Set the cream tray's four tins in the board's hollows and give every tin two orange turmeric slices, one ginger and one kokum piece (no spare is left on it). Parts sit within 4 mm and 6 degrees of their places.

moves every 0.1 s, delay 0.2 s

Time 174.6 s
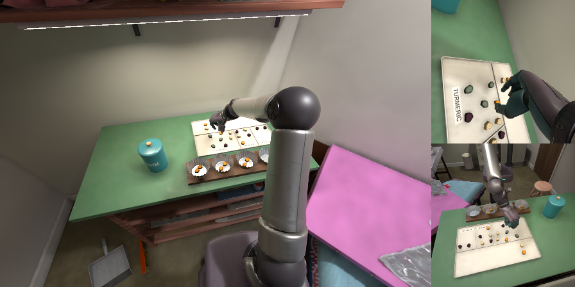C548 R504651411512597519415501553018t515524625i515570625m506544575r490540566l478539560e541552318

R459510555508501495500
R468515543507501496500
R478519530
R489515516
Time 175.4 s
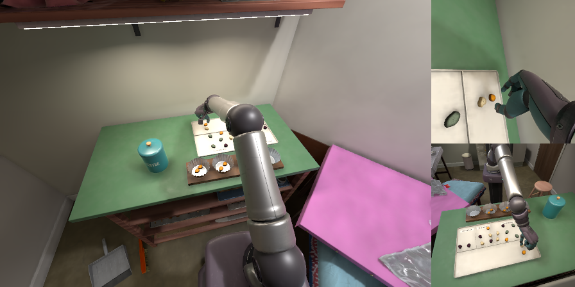C548 R484658439520593531416500554018t515524625i515570625m506544575r490540566l478539560e521572333

hold
hold
R502499499
hold
R502499500
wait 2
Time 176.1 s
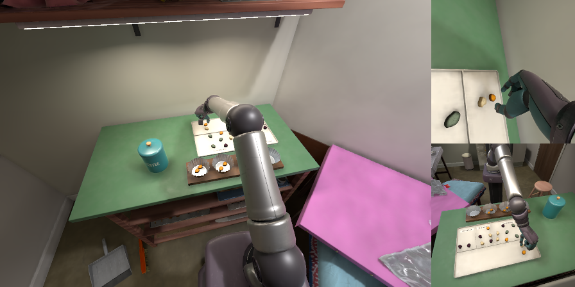C548 R484658439520593531416500554018t515524625i515570625m506544575r490540566l478539560e521573333

hold
R501500501
R501503503
R502508506
R502513508
R502517507
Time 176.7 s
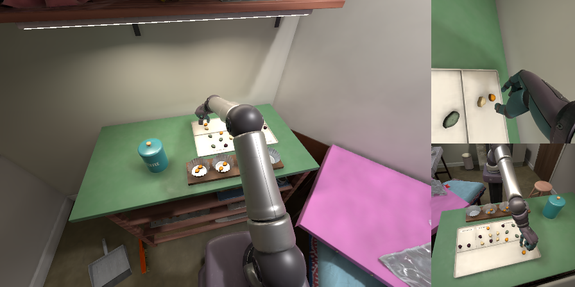C548 R484659440520593531416500554018t515524625i515570625m506544575r490540566l478539560e521573334

R501519506
R501518503
R501515501t500506500i500495500
R501511500
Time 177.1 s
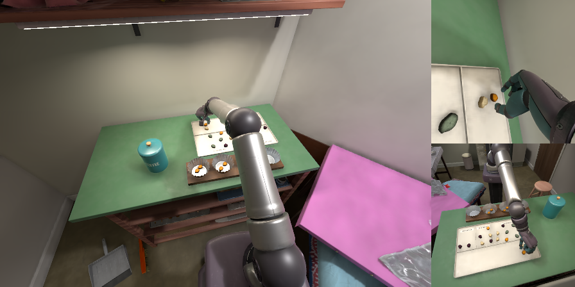C548 R484663442520593531416500554018t515524625i515570625m506544575r490540566l478539560e521578336

R501508500t500506500i500495500
Rt500505500i500495500
Rt500505500i500495500
Rt500502500i500499500
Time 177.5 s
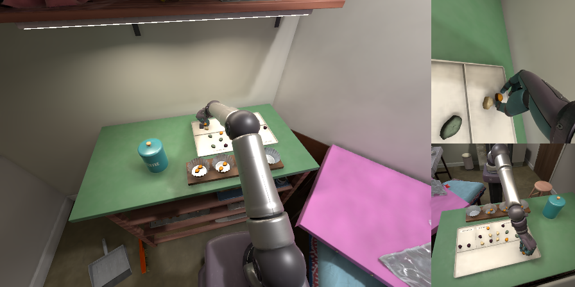C548 R484668443520593531416500554010t515529625i515565625m506544574r490540566l478539560e521581338

Rt501506498i501495498m500500498r500500499l501500499
Ri501494498m500500497r500500497l501500497
Rt501508498i501493499m500500497
R501494499m500500497r500500497l501500497
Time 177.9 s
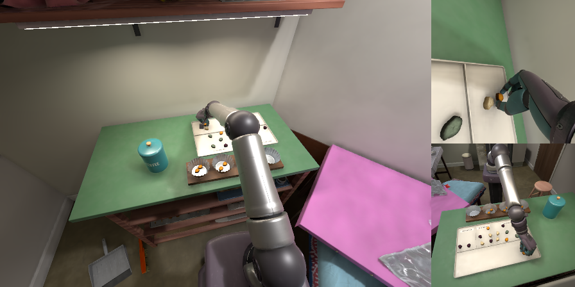C548 R484669443520593531416500554008t515530625i515563626m506544574r490540566l478539560e521581338

R501482499i501495499m500500497r500500497
R504468496t501506498m500500497l500501498
R509457492t500505499m500500497r500501498
R520457482498500501500m500500499
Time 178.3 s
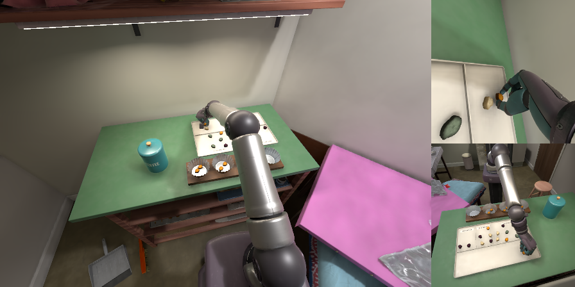C548 R484668443520593531416500554006t515532624i516562626m507544570r490540562l479539556e521581337

R534465471496500502500i500496499r500501500
R546476461495500503500e534458476
R554485453494500504500
R558490449493500505500
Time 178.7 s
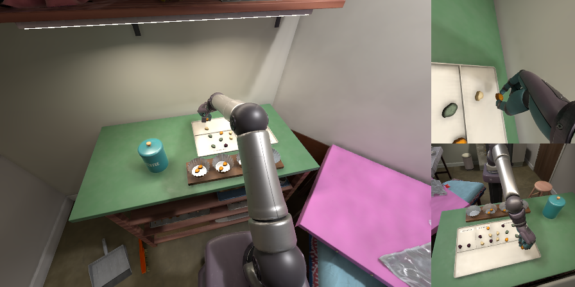C548 R489655439519593530416500554006t515532625i516562626m507544568r490541560l479540555e525570332

R560493447493500505500
R560495446493500505500
R560495446493500504500t501506498i501495498
R560495446492500504500i501494498r500501499
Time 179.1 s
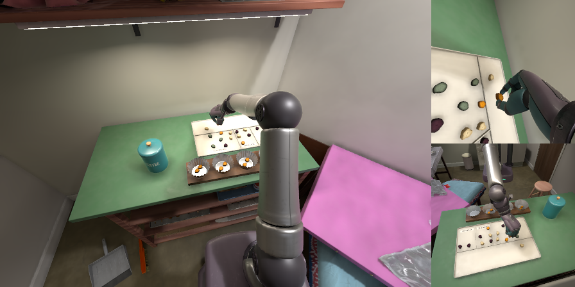C548 R507651424515596524416500554006t515532625i515562626m507544568r490541561l479540555e540557323

R560495447492500504500m500500499
R560495447492500505500l500501499
R561496447493500505500e526485467
R561495447493500505500
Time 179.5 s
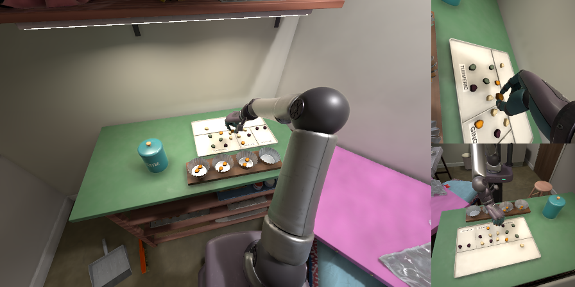C548 R526650406511598516416500554006t515532624i516562625m507544568r490541560l479540555e553549313

R561495447493500505500
R560496447493500504500
R558498448493500504500
R551505454494500504500
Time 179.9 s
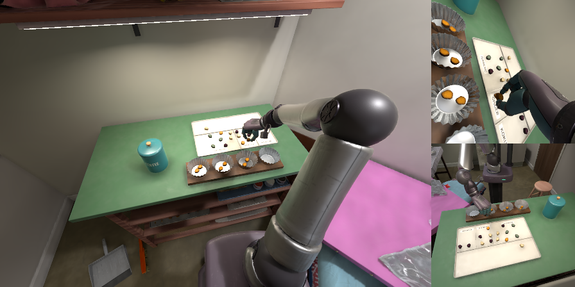C548 R545648389505599509416500554006t515532624i516562625m507544567r490542560l478541554e562544302

R540515464495500503500
R526523476496500502500
R514529487t501504499i500495499
R506530494
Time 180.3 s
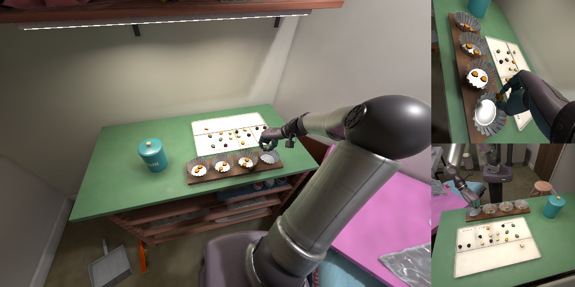C548 R562649374501600502416499555006t515532624i516562625m507544567r490542560l478541554e567543295

R502528497l501499501
R500524498m500500501
R500520498
R500515499
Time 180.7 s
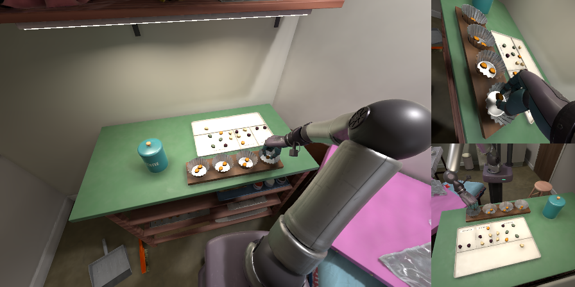C548 R566659371500600500416500555006t515532624i515562626m507544567r490542560l479541554e572547298

R500511499
R500506500t500502499i500497499
Rt500501500i500499500
Rt500498500i500502500
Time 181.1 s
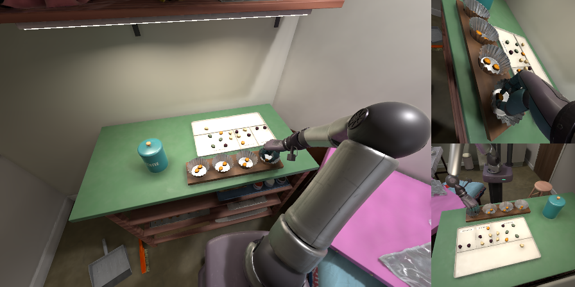C548 R566665371500600500416500555006t515532624i515562626m507544568r490542560l479540555e575549300

Rt500496500i500504500
Ri500504500
Rr500500501
Rm500500502r500499503l500500502
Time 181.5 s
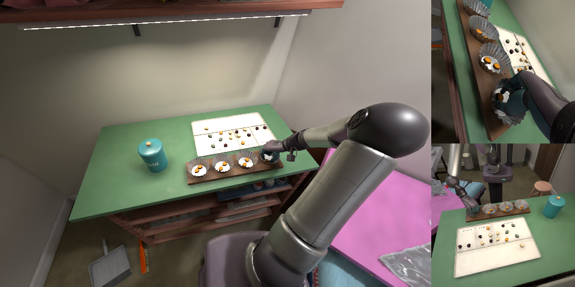C548 R566665371500600500416500555008t515530624i515564626m507544568r490542560l479540555e575550301

Rr500499504l500499503
Rm500500502r500498503
Rm499500502r500500502l500500502
Rm499500502r500500502l500500502
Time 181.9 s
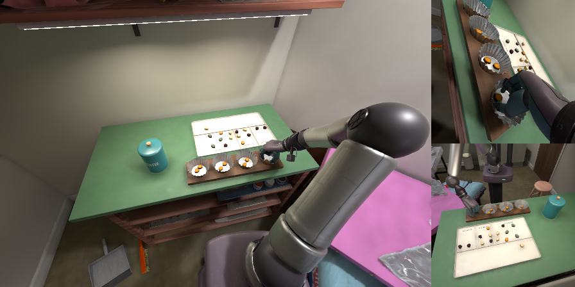C548 R566666371500600500416500555013t515527624i515567626m507544569r490541563l479539556e575550301

Rm500500502
Rm500500502
Rm500500502
Rm500500502
hold
R499500499
R498500499
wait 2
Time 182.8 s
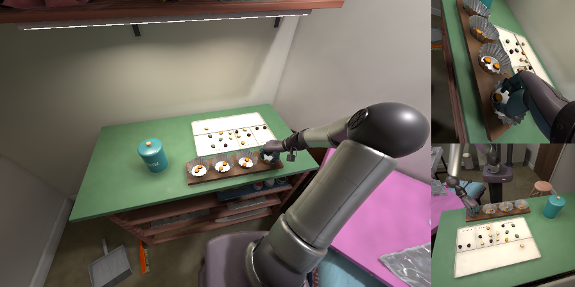C548 R566666371500600500416500555013t515527624i515567626m506544574r490540566l479539559e575550301

hold
hold
R500486499
R499472499t500496500i500503499
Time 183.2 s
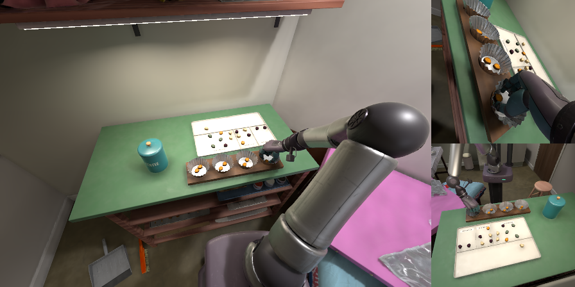C548 R565666371500600500416500555013t515527624i515567626m506544574r490540566l479539559e575550301

R495459503501499500500
R488455510501496499500i500502500
R473464523502491499500
R459477537504487498500
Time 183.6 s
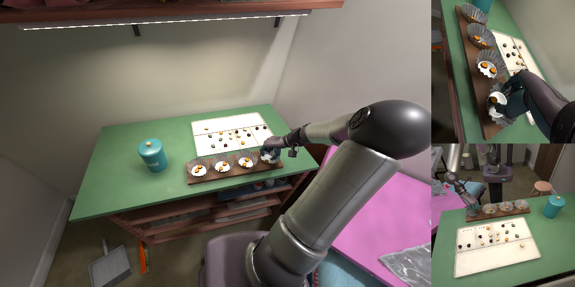C548 R565657372500600501416500554017t515524624i515570625m506544574r490540566l479539559e572547298

R447491547505483498500
R440498553506481497500
R437502556507480497500
R435503557507480498500
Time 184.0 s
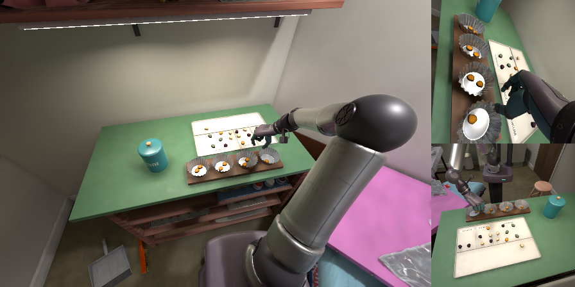C548 R552650384502600505409500541018t515523624i515570626m506544574r490540566l479539559e567546301

R436504557507480499500e479532549
R436505557508480499500
R438507555508480499500
R442510551507481499500
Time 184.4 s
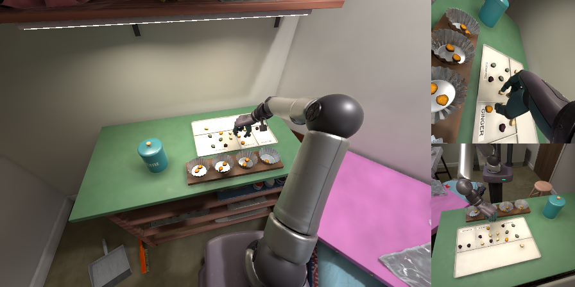C548 R531651403502599512402500519018t515523624i515570626m506544574r490540566l479539559e563555316

R454515540506485500500
R468519527504490500500
R483516514
R492509506
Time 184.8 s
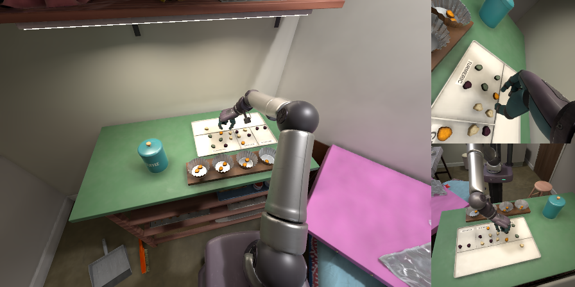C548 R513655419500598519400500499018t515523624i515570626m506544574r490540566l479539559e554569331

hold
hold
hold
R499507501
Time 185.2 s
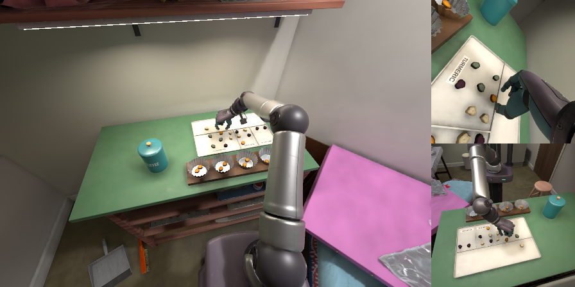C548 R510658421500598520400500497018t515523624i515570626m506544574r490540566l479539559e552574335

R497515503
R495521504
R495522504
R496519502
R498516500t500505500i500495500
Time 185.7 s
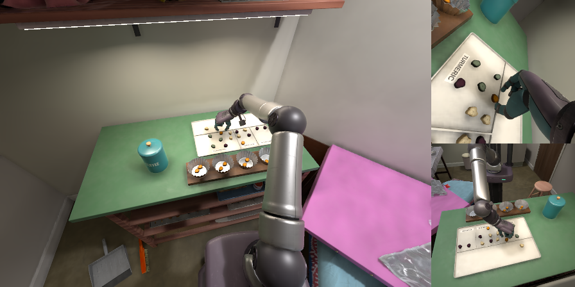C548 R509662423499598520400500497018t515523624i515570626m506544574r490540566l479539559e551577336

R500511499
R501507499t500505500i500494500
Rt500504500i500494500
R501501500t500504500i500494500
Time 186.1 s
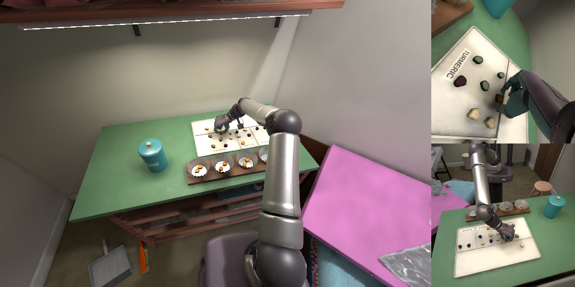C548 R508668423499598520400500497013t515527624i515567626m506544574r490540566l479539559e551580338

R501501500i501493499
Rt500501500i500495499
Rt500505498i501492497m500500497r500500498l500500498
Ri501493498r500500497l501500497
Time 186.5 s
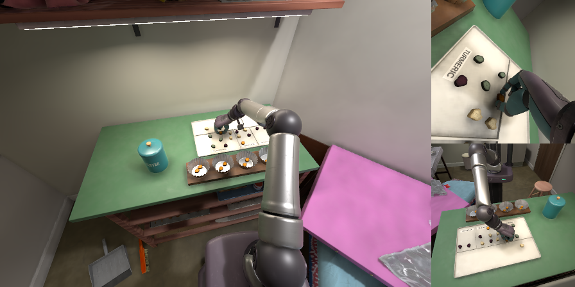C548 R508669423499598521400500497008t515530625i515563626m506544574r490540566l479539559e551581339

R502494499t500507498i501492498m500500497
R502481499t501507499m500500497r500500497l501501498
R505466496t501506499i501494499m500500497l500501498
R510455491501501500500t501505499i501495499m500500497r499501498
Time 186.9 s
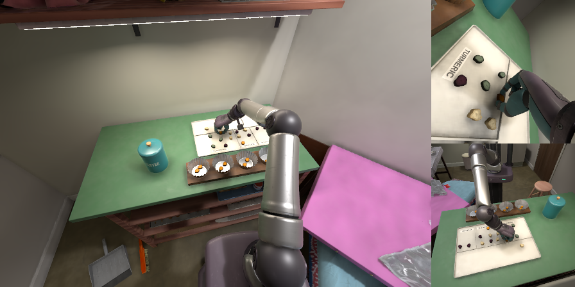C548 R508669423499598521400500497007t515530624i515562626m506544572r490540563l479539557e551581339

R523456481500504500500
R539466469500507500500
R554477459500509500500
R562486452500511500500e529459456
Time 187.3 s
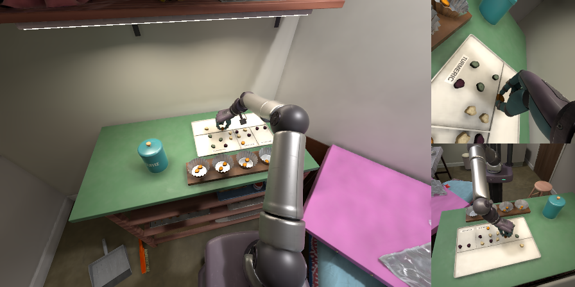C548 R510659422500598521400500497007t515530624i516561626m507544568r490541561l479540555e553573334

R565491449500511500500e527463454
R566493448499512500500e525467454
R567494448499512500500e523471454
R567494448499512500500e520474455
